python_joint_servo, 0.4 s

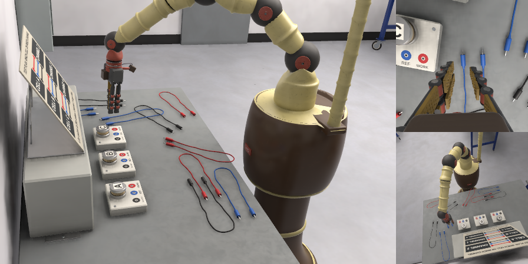R joints 27 44 23 63 4 47 -43, 696 -327 907, 6 2 -100, 23 -97 -1, 31. Torso joints 284. Base. Camera 929 1382 1736, -30 -83 -48, -95 30 8
arm.servo_j([0.476, 0.775, 0.399, 1.096, 0.066, 0.820, -0.751])
arm.gripper.move(0.031)
torso.move(0.284)
base.move(0.000, 0.000, 0.000)

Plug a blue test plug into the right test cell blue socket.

arm.servo_j([0.476, 0.837, 0.413, 1.063, 0.080, 0.759, -0.782])
arm.gripper.move(0.030)
